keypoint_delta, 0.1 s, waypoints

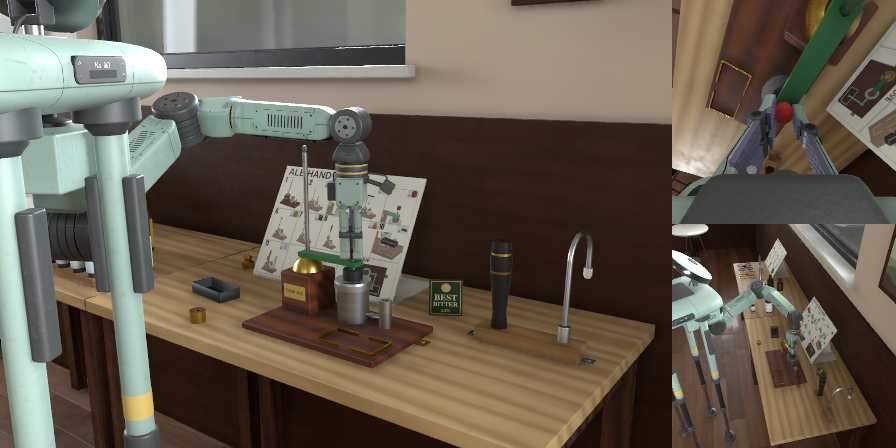R 27 359 1328, 0 100 0, 16 0 99, 20. Base. Camera 522, 0 23 97, 100 2 0

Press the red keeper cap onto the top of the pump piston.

R500499500502501509499500490 B500500500
